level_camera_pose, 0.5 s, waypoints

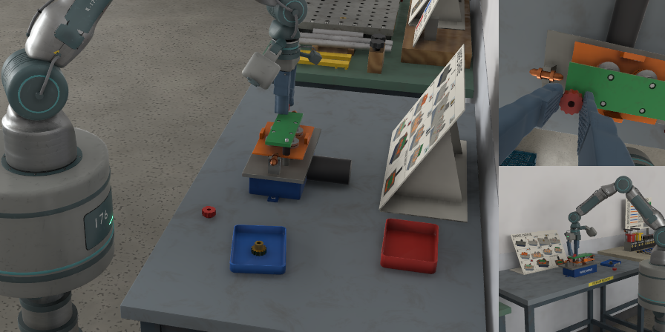R 93 793 1822, -1 100 0, -30 0 -95, 26. Base. Camera 941, 1 46 89, 100 -2 0
R523698706499600500470500405026 B500500500

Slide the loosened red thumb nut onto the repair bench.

R525697706500600500513500401000
